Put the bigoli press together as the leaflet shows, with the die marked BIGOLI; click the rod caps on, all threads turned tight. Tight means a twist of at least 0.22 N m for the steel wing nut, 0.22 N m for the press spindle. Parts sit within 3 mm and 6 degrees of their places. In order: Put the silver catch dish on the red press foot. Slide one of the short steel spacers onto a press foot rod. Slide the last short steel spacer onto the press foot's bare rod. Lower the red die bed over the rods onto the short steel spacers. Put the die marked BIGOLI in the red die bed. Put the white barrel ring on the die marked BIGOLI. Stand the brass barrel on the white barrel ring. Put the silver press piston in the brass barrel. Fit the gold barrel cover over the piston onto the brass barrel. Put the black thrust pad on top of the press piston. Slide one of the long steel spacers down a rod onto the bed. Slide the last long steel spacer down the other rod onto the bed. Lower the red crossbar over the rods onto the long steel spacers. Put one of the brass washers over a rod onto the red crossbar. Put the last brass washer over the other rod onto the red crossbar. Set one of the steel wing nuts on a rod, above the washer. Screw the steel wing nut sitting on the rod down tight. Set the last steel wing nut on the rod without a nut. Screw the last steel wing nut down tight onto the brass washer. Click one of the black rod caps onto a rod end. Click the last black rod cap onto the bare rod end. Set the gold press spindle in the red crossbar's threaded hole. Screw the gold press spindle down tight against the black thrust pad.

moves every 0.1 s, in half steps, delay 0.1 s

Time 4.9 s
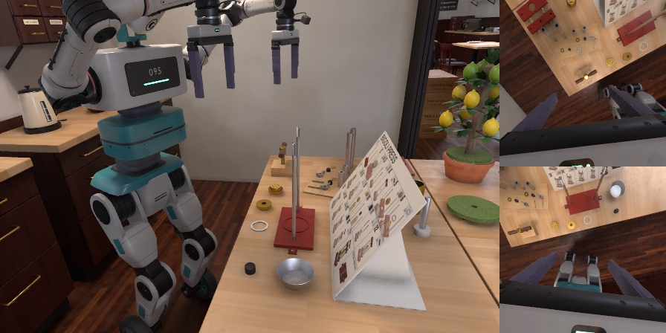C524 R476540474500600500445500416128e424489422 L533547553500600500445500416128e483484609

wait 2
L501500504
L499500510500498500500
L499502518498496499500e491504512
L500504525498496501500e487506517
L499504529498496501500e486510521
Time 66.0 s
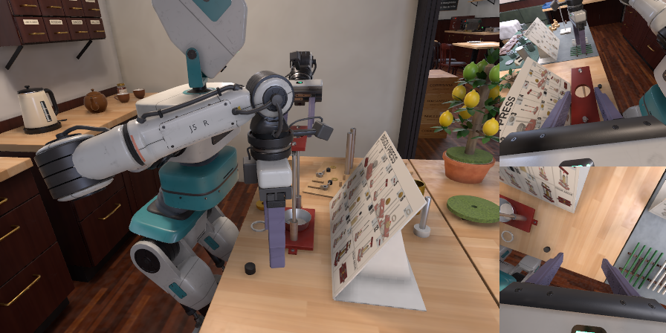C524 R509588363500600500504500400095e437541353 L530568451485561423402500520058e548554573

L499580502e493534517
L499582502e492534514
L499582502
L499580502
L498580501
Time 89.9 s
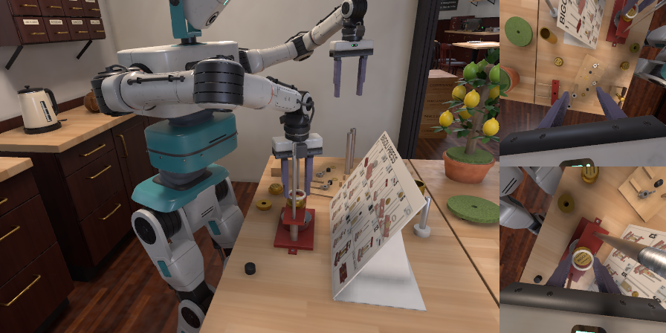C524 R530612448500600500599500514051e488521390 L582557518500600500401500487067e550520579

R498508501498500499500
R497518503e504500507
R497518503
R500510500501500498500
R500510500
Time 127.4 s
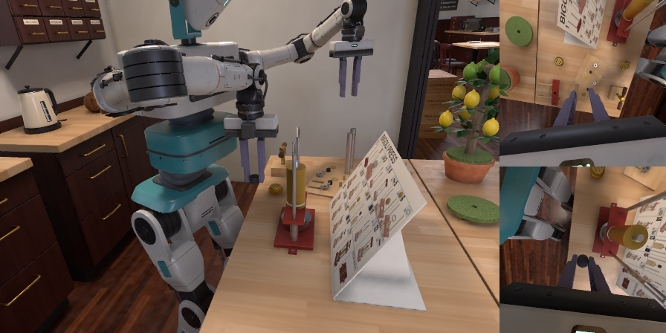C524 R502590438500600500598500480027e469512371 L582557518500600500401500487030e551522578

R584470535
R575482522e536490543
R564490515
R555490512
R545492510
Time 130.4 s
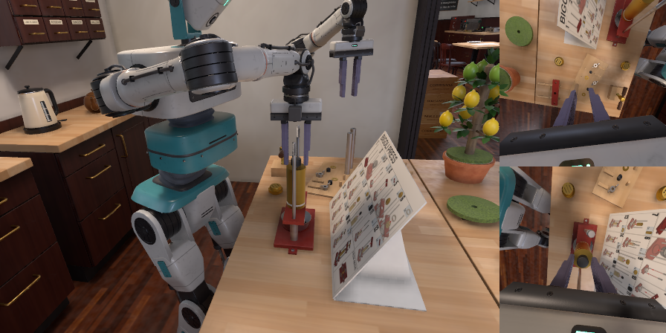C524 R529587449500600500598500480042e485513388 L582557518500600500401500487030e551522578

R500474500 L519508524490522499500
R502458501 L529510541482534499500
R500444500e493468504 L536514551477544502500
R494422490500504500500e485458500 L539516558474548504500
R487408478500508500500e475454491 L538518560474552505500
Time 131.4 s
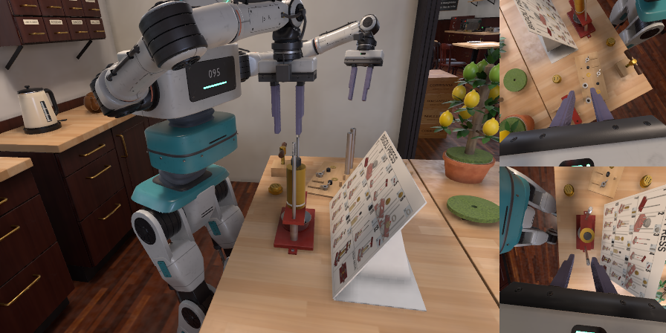C524 R521560435501600501594500465042e471500379 L598568543479593469417500556038e544527587

R446498401499530502500e416510443 L519594536492530508500
R444498400499532502500e412514448 L513588528494522507500
R443498402499532502500e410514456 L511572521497518505500
R445498403499530502500e410516464 L509552515498512501500
R446496401499530502500e411520470 L506534508500508500500
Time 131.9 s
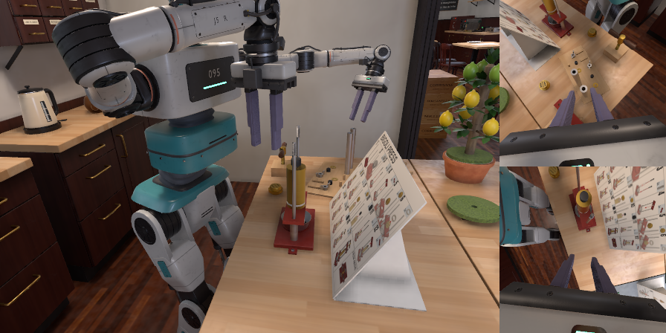C524 R506559408501600501579500439042e447503363 L603590552462587468435500576038e553532575

R444496400499532502500e413522477 L503516505
R444498400498532501500e415522484
R446498401498532501500 L501500502500500500500
R445496403498530501500
R445496403498530501500
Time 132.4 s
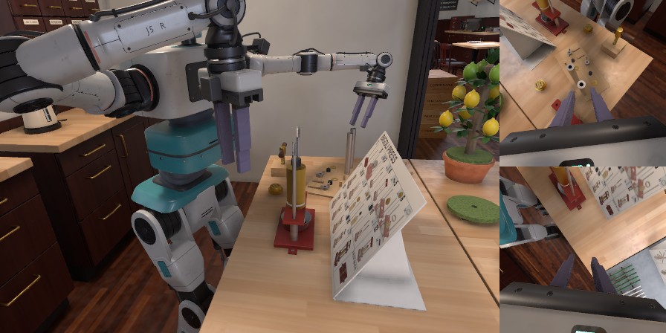C524 R491558381501600501557500418042e422509357 L604595554461586469438500578038e555534572

R447496403499530502500
R453496413499528502500
R459498427498524501500
R472498449498516499500
R482498466498510499500
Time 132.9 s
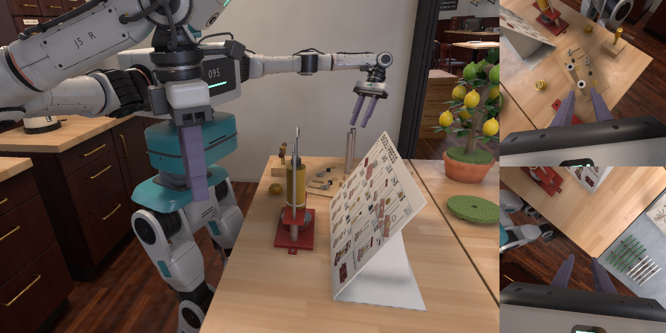C524 R478557357500600501534501406042e407516357 L604595554461586469438500578038e555534572

R492500483
R499500496
hold
hold
hold
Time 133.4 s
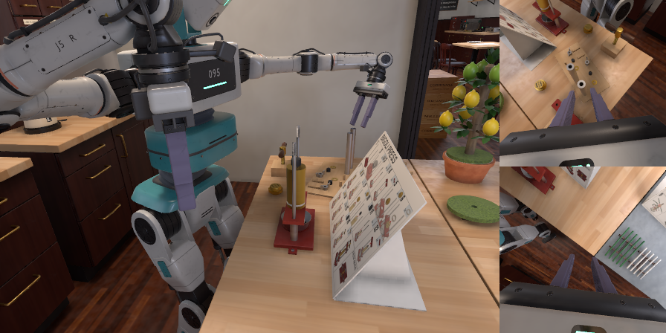C524 R475557352500600500530500405042e405517357 L604595554461586469438500578038e555534572

L490518491
L480536482
L475548479
L475550479
L481540485
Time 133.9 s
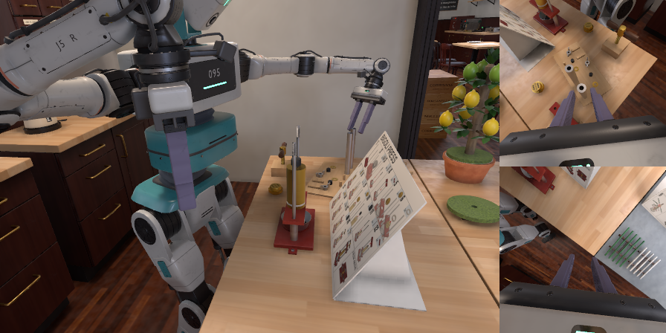C524 R475557352500600500530500405042e405517357 L600602551461587469438500578038e552536576

L488526491
L493512494
L499504498
hold
L500500500500500500462
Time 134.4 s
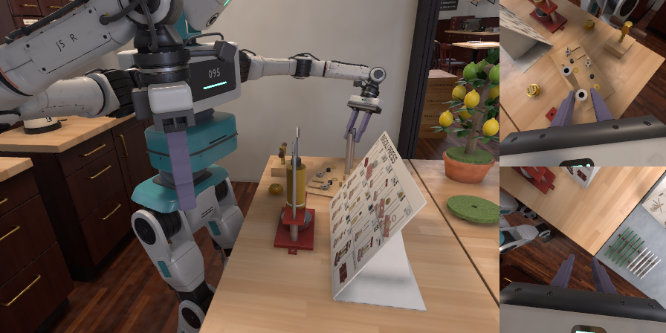C524 R475557352500600500530500405042e405517357 L597608548461587469438500578038e550538579

hold
hold
hold
hold
hold
hold
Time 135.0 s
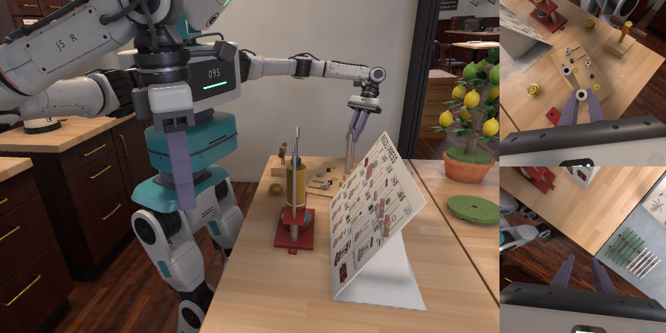C524 R475557352500600500530500405042e405517357 L597608548461586469438500578020e550538579

hold
L500488500
L500476500
L500466500
L501460498
L506448487
L510438472
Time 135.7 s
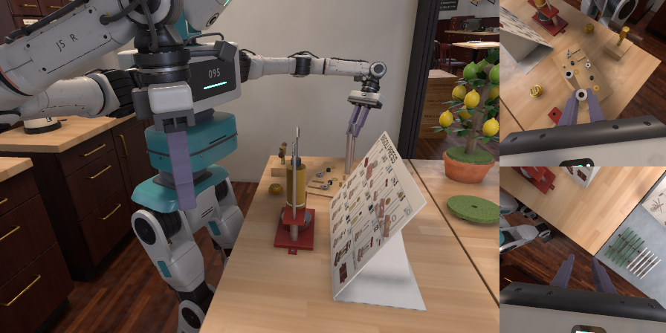C524 R475557352500600500530500405042e405517357 L597602548461587469438500578020e550536580

L514430448
L518426430e526478463
L519422420
L516420417
L498422415
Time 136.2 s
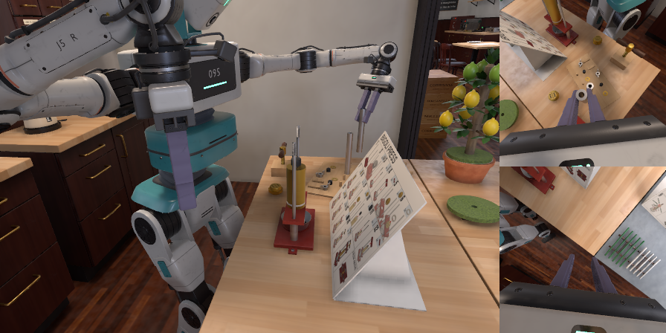C524 R475557352500600500530500405042e405517357 L601583533461587469438500578020e555531572

L477424413
L451432419
L431438426e492486516
L420446433e488486522
L414448434
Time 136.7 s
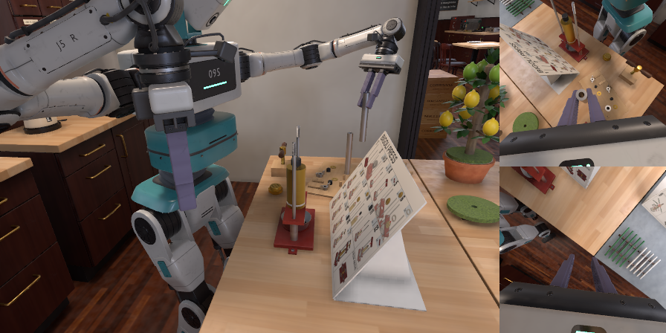C524 R475557352500600500530500405042e405517357 L593564511461587469438500578020e557527569

L412452433
L412452435
L412450435
L412450433
L412450433e511478474
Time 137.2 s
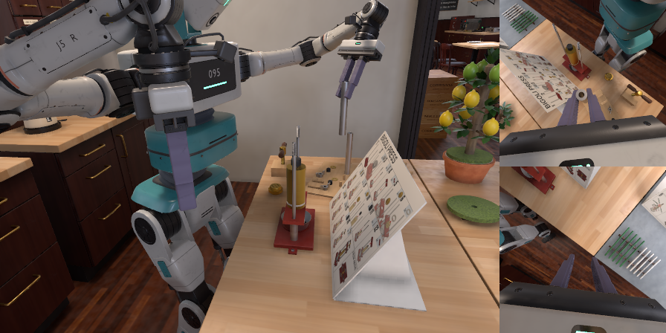C524 R475557352500600500530500405042e405517357 L569551493461587469438500578020e556524570

L412450433e513474466
L412450433e515472458
L414452436e515470452
L426458443e512472456
L438464453e507470458
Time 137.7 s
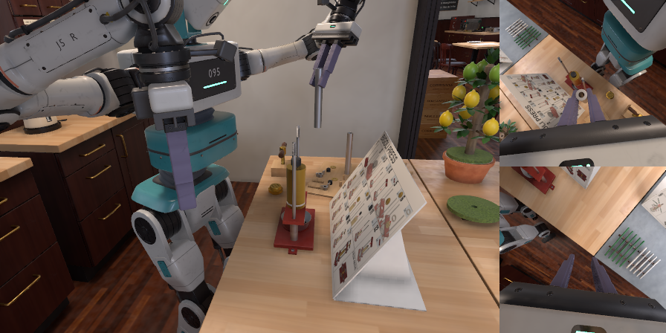C524 R475557352500600500530500405042e405517357 L545538475461587469438500578020e560517560

Re499494502 L453472465
L465480474
L475484479
L480486482
L488490491
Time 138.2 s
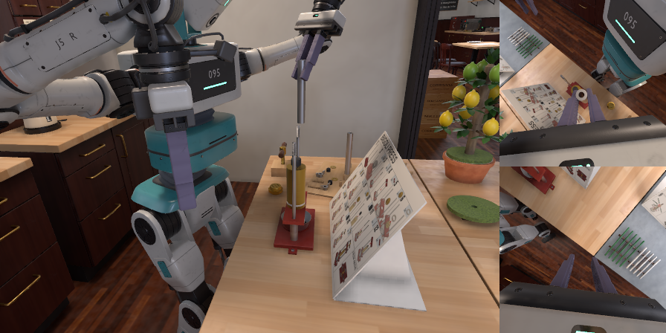C524 R475557352500600500530500405042e405516357 L533532466461587469438500578020e561511551

hold
L500498500
L500498500
L500500500
L500506500
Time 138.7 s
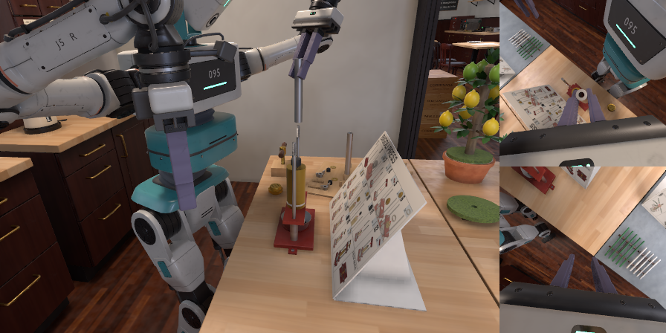C524 R475557352500600500530500405042e405516357 L531531464461587469438500578020e561511550

L500514500
L500514500
L500510500
L500512500
L500520500
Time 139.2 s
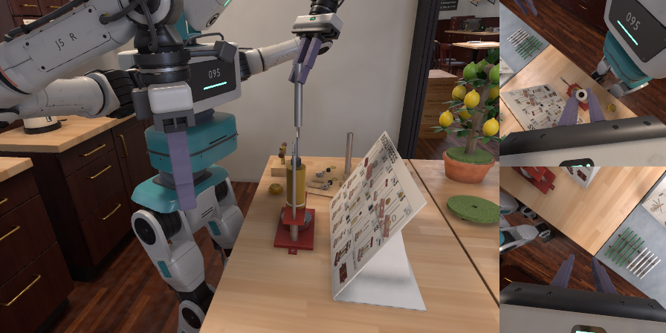C524 R475557352500600500530500405042e405516357 L531534464461587469438500578020e562512551

L500540500
L500560500
L499572502e500532525
L499576502e498528522
L500580500e499532520
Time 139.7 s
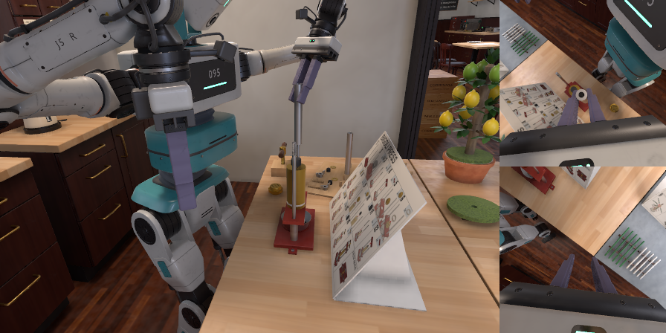C524 R475557352500600500530500405042e405516357 L531549464461586468438500578020e562519554

L500580500e498532514
L499580502e498534516
L499578502e497530512
L500578500e497526510
L502578501
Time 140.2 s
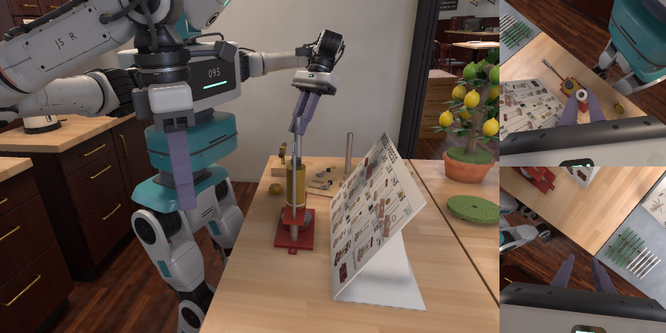C524 R475557352500600500530500405042e405516357 L531572464461586469438500578020e561527559

L499570502
L499560502
L500540500
L500522500
L499508502
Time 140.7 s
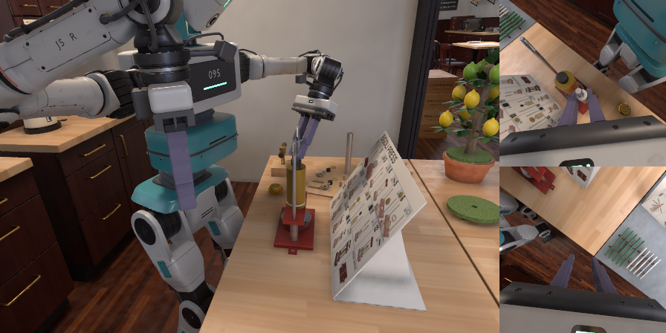C524 R475557352500600500530500405042e405516357 L531588464461586469438500578020e561534560

hold
hold
L500500500500500500516
hold
hold
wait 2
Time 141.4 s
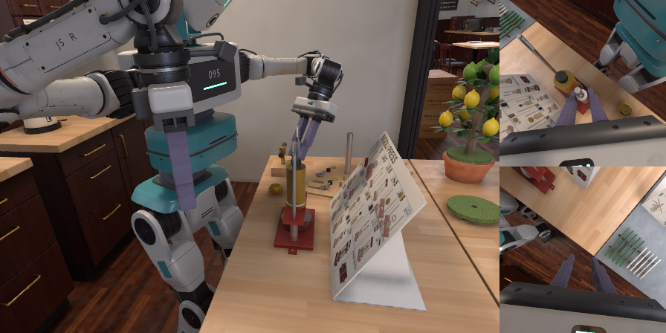C524 R475557352500600500530500405042e405516357 L531589464461586469438500578036e561535561

hold
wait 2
L505490503
L511478507
L514472510
L513472512
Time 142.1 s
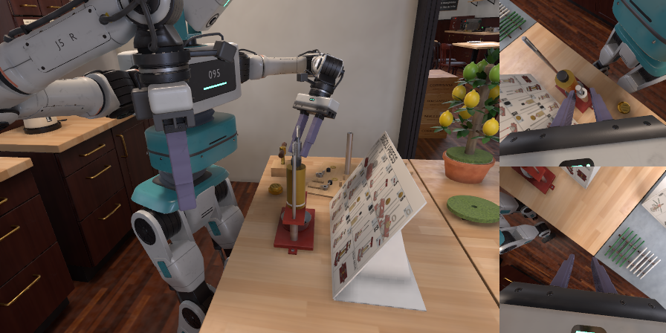C524 R475557352500600500530500405042e405516357 L533586465461586469438500578036e560534561

L517472515
L520476518
L527486530500502500500
L538496543500504500503
L556504562500506500500e478492544
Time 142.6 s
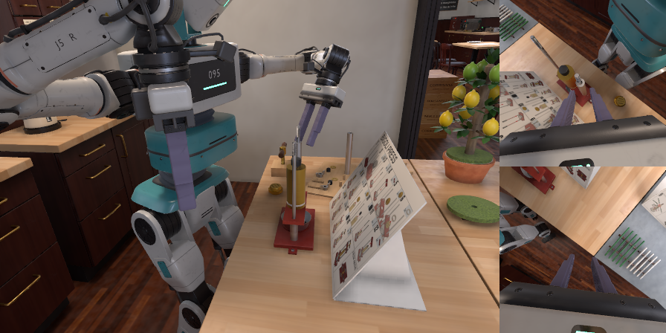C524 R475557352500600500530500405042e405516357 L539580472461586469438500579036e559532566

L568510578502506501500
L575510586500506500500
L576512588500506500500
L576512588502506501500
L576512586502506499500
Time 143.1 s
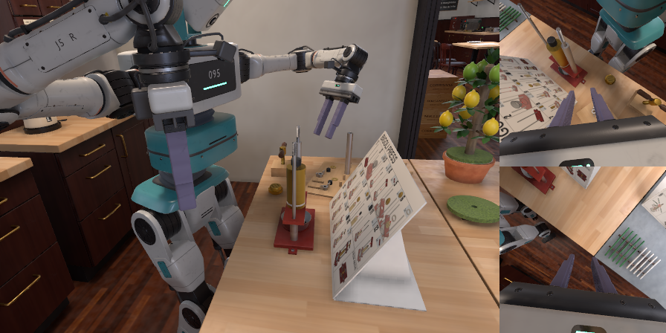C524 R475557352500600500530500405042e405516357 L558583494458586471443500582039e551532579

L578512587502506499500
L578512589502508499500e494494509
L578514587501508498500
L578514587501506498500
L576516586502506499500
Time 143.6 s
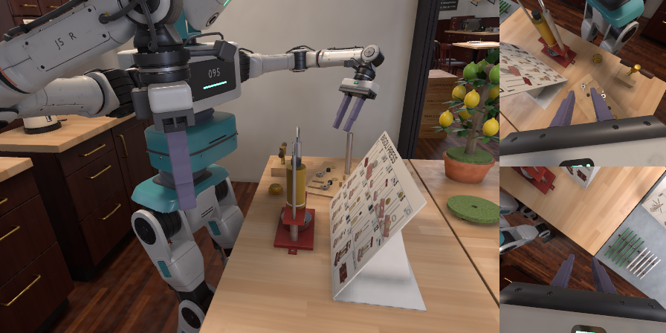C524 R475557352500600500530500405042e405516357 L579586518457586473448501586039e548531582

L575516584502506499500
L567524574502506499500
L556530562502506499500
L537534539
L518530517
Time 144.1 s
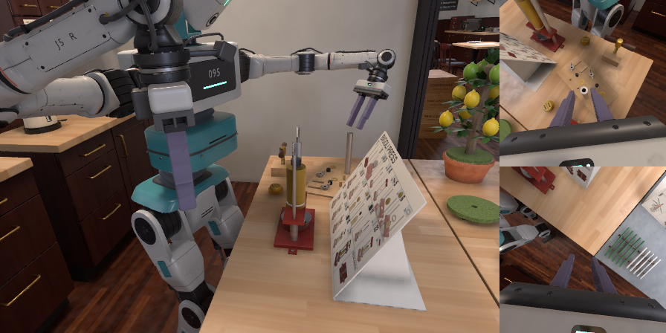C524 R475557352500600500530500405042e405516357 L596591538455586475452501588039e553533575

L507518504
hold
hold
hold
L489518493
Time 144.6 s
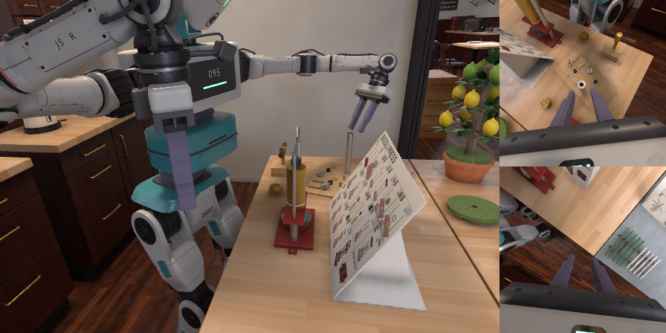C524 R475557352500600500530500405042e405516357 L598595539456586476453500588039e554535573

L478536488
L473548487e489504520
L473550485
L478540488
L486528492
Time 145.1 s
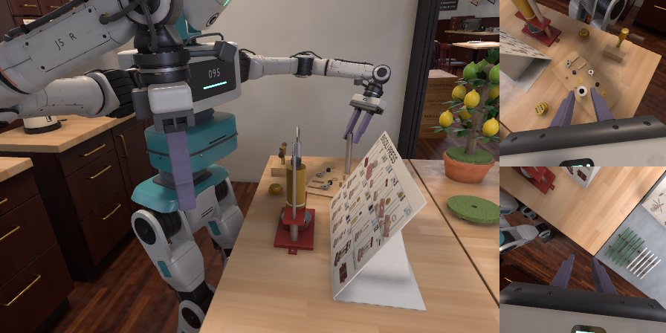C524 R475557352500600500530500405042e405516357 L592605536456587476453500588039e552536577

L495514497
hold
hold
L500500500500500500461
hold
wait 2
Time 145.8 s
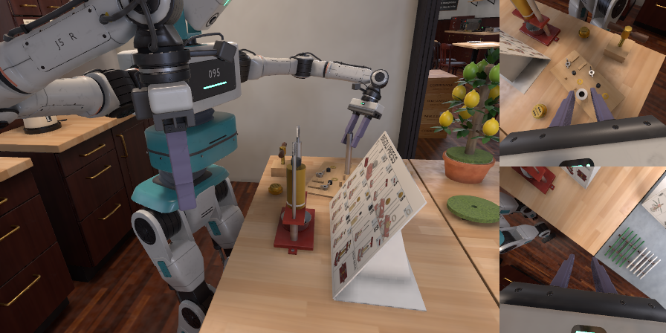C524 R475557352500600500530500405042e405516357 L590608535456587476453500588034e551537578

hold
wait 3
L500488500
L500476500
L500466500
L499460498
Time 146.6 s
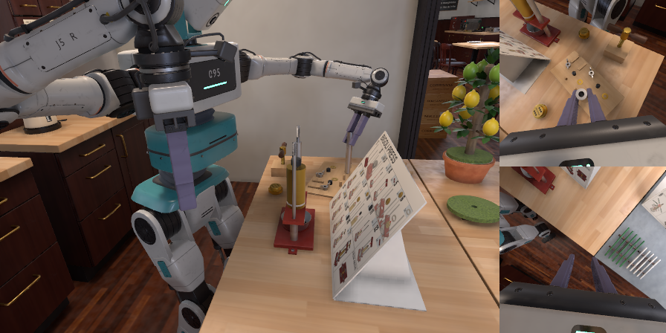C524 R476557352500600500530500405042e405516357 L590606535456587476453500588021e551536578

L493450488
L484442475
L471434453
L458428433
L450426423
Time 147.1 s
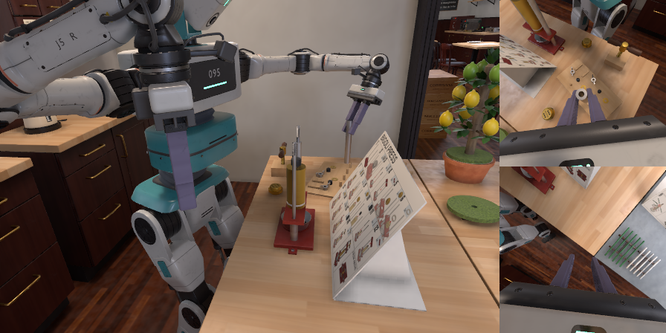C524 R475557352500600500530500405042e405516357 L587592529456587477453500588021e550533580

L449424420
L451424421e512482485
L451426421e518482478
L451426421e518484470
L450426423e522482464
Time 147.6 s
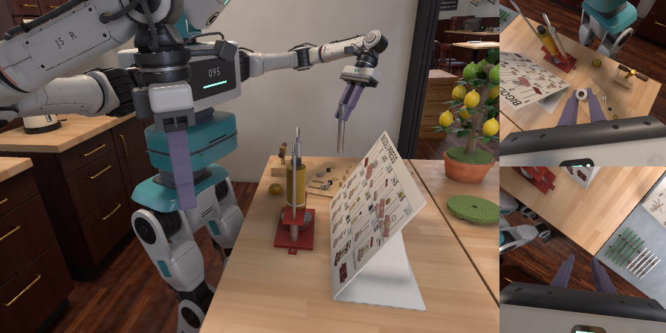C524 R475557352500600500530500405042e405515357 L573572508456587477453500588021e552529577

L450424423e523476459
L451426421
L451426421
L450426423
L452426423
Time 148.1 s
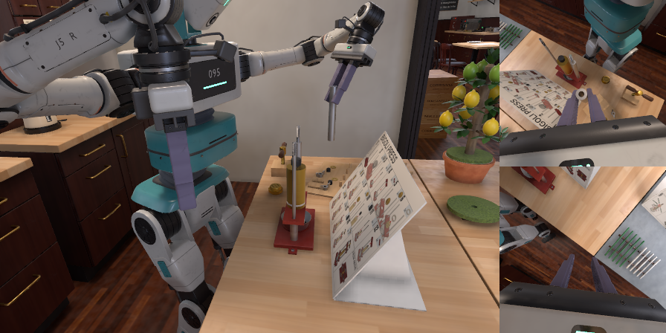C524 R475557352500600500530500405042e405516357 L560552486456587477453500588021e559523564

L450426423e516460430
L449428420e511454428
L449432418e505452425
L446444413e501456418
L442460408e497464418
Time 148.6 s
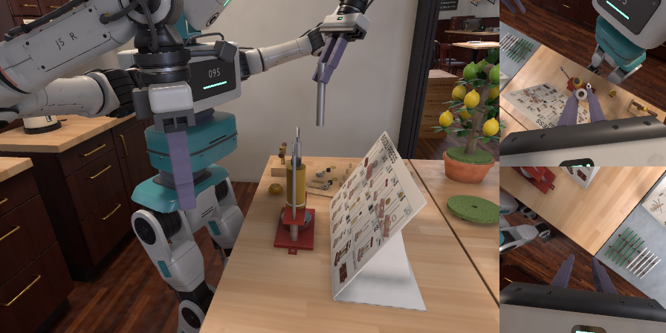C524 R475557352500600500530500405042e405516357 L546533465456587477453499588021e563512544

L438480405e493472415
L438496405e490482419
L444508413e488490427
L454512424e488492437
L467510446
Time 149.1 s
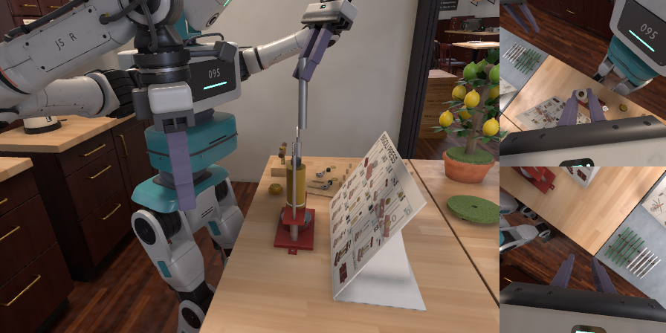C524 R475557352500600500530500405042e405516357 L530529440456587477453499588021e561505522

L480508466
L491504485
hold
hold
hold
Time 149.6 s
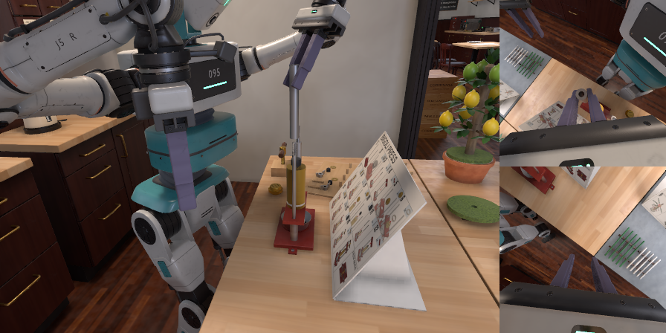C524 R475557352500600500530500405042e405516357 L524531431456587476453500588021e559504514

L500506500
L500514500
L500514500
L500510500
L500512500
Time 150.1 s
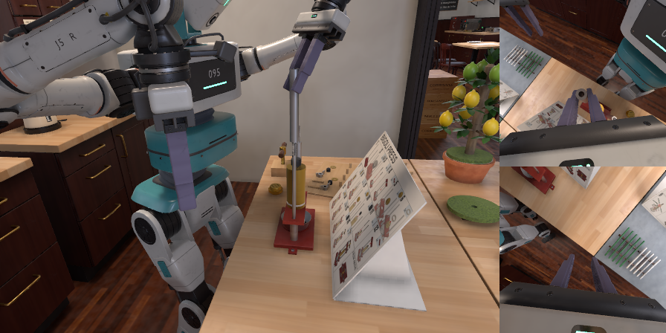C524 R475557352500600500530500405042e405516357 L524533431456587476453500588021e560506515

L500522500
L499542502
L499560502e510526515
L500570500e510532515
L502576501e511538513
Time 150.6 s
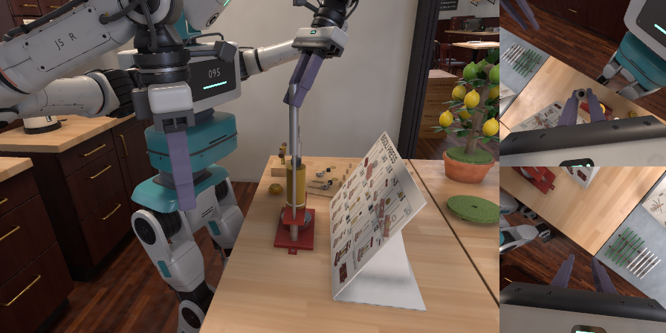C524 R475557352500600500530500405042e405516357 L524543431456587476453500588021e562511517

L500580500e510540511
L501580502e508536510
L499580502
L500580500
L500580500
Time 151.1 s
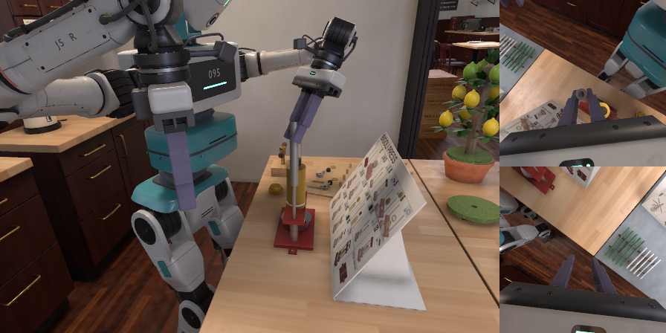C524 R475557352500600500530500405042e405516357 L524565431456587476453500588021e564522520

L501578502
L499570502e501532504
L501560502e500524506
L502540501e499518502
L502522501e500506500
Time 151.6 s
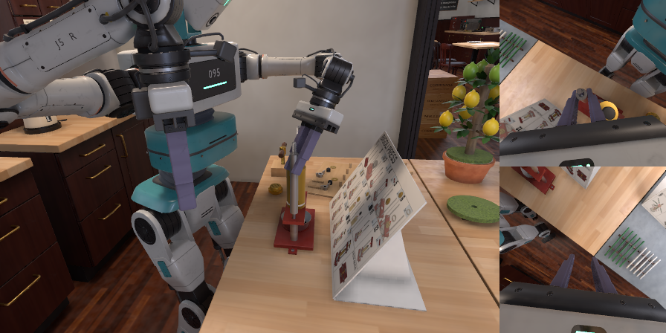C524 R475557352500600500530500405042e405516357 L524586431456586476453500588021e565532521

L499508502e500504500
Le500502500
hold
hold
L500500500500500500515
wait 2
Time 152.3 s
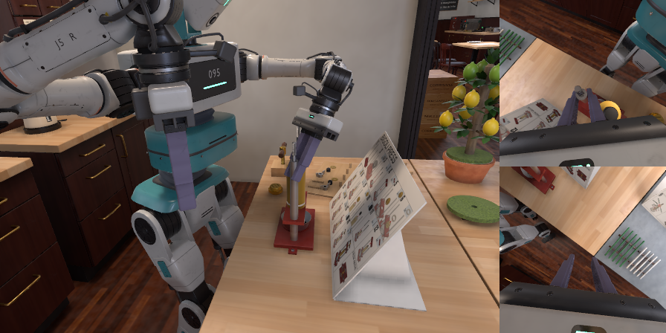C524 R475557352500600500530500405042e405516357 L524589431456587476453500588021e565533521

hold
hold
hold
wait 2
L507490504
L513478507
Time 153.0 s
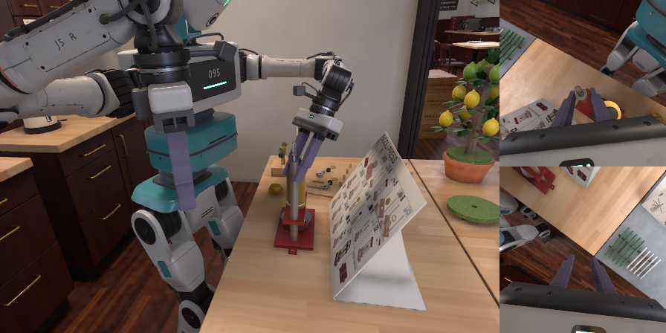C524 R475557352500600500530500405042e405516357 L524589431456587476453500588036e565533521

L514470508
L516470508
L518472511
L519476513501498498500
Re500500500 L525478523501496498500e502480525
